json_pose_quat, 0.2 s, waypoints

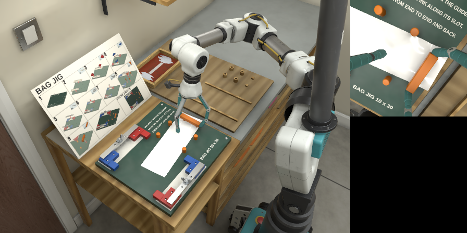R 475 -38 47, 1 13 -99, -8 -99 -13, 97, tips 0 -53 200, 49 27 199, -48 27 199. Base. Camera 56 705 1004, 36 -57 -73, -85 -53 -1
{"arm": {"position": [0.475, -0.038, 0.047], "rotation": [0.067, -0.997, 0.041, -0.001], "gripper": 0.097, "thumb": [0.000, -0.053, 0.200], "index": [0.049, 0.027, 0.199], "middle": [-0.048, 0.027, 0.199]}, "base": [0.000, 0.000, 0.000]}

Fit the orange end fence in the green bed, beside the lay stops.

{"arm": {"position": [0.475, -0.038, 0.032], "rotation": [0.069, -0.997, 0.042, 0.000], "gripper": 0.082, "thumb": [0.000, -0.054, 0.200], "index": [0.021, 0.023, 0.196], "middle": [-0.021, 0.024, 0.197]}}
